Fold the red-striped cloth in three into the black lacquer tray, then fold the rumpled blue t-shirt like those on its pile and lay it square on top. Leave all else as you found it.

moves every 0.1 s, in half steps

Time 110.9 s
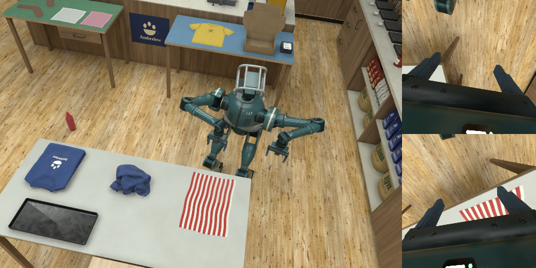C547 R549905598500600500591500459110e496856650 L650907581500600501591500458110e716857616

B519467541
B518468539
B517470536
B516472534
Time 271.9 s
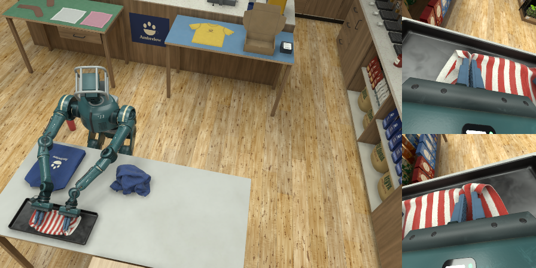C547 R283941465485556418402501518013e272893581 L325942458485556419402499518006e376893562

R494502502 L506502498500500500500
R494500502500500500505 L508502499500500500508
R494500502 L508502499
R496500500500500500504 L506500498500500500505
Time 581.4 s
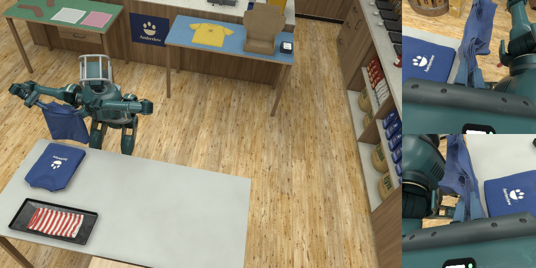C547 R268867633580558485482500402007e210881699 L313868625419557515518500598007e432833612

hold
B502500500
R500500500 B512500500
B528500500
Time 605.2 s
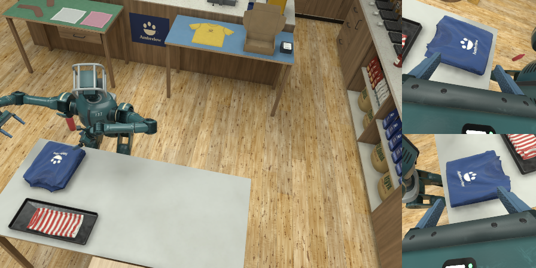C547 R234874589571567480473500404110e205876663 L327875571426567507510500600110e441848586

hold
hold
hold
hold
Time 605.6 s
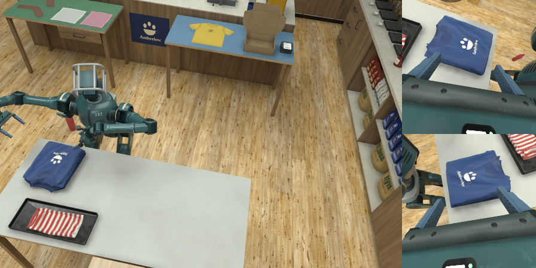C547 R234874589571567480473500404110e205876663 L327875572426567507510500600110e441848586

hold
hold
hold
hold
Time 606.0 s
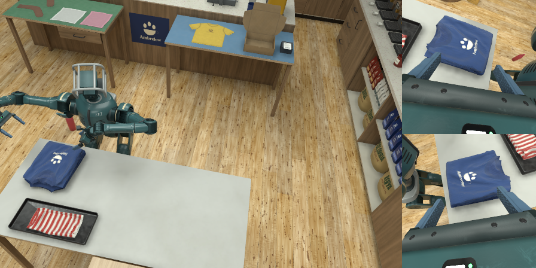C547 R234874589571567480473500404110e205876663 L327875572426567507510500600110e441848586

done
